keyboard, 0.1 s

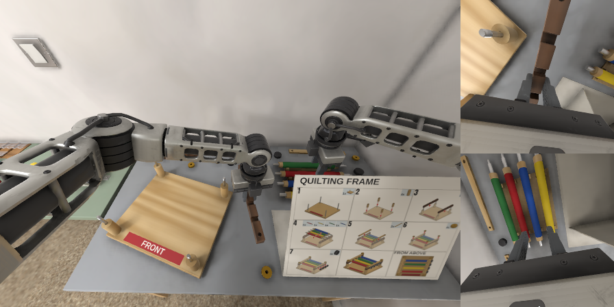R 282 399 340, 18 98 10, -3 11 -99, 38. L 61 467 269, 1 100 0, 99 -1 16, 21. Base. Head 0 45. Camera 560, 0 71 71, 100 0 0

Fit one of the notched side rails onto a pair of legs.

L> a19 r14 s9 e4 x21
